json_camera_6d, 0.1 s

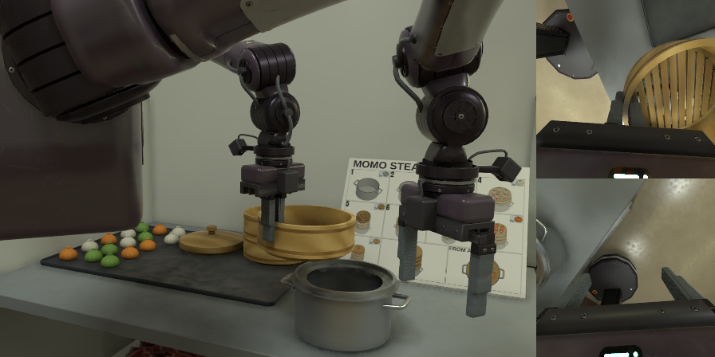R 209 133 599, -1 99 15, 38 14 -92, 110. L 7 95 850, -2 99 15, 73 -9 68, 7. Base. Camera 400, 1 -99 -15
{"right": {"position": [0.209, 0.133, 0.599], "rotation": [0.926, -0.043, 0.375, 0.377, 0.142, -0.915], "gripper": 0.110}, "left": {"position": [0.007, 0.095, 0.850], "rotation": [-0.685, -0.124, 0.718, 0.728, -0.091, 0.680], "gripper": 0.007}, "base": [0.000, 0.000, 0.000]}

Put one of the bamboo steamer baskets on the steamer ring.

{"right": {"position": [0.209, 0.133, 0.599], "rotation": [0.926, -0.044, 0.375, 0.377, 0.143, -0.915], "gripper": 0.110}, "left": {"position": [0.046, 0.100, 0.816], "rotation": [-0.678, -0.117, 0.725, 0.735, -0.092, 0.672], "gripper": 0.000}, "base": [0.000, 0.000, 0.000]}
